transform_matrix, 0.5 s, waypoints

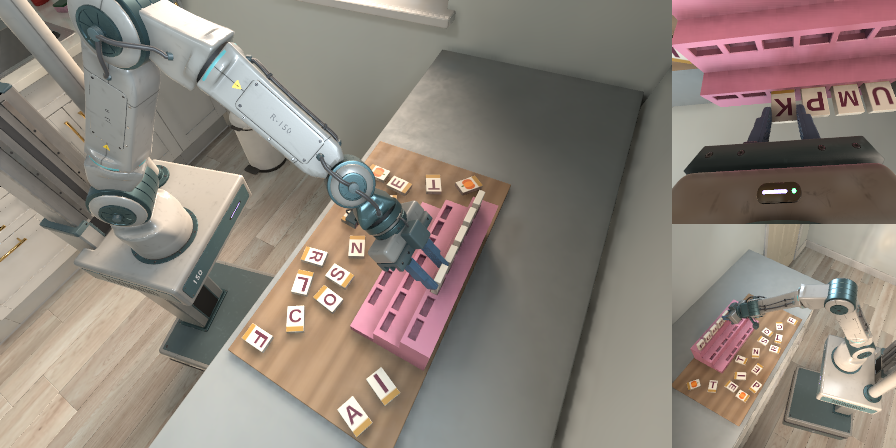R 691 3 155, 68 -17 -71, 24 97 0, 35. Base. Camera 670 -281 718, -26 50 -83, 95 30 -11
matrix: -0.691 0.244 0.680 0.691 0.175 0.970 -0.169 0.003 -0.701 0.002 -0.713 0.155; gripper: 0.035
base: 0.000 0.000 0.000

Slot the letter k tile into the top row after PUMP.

matrix: -0.692 0.244 0.679 0.691 0.175 0.970 -0.169 0.003 -0.700 0.002 -0.714 0.148; gripper: 0.045
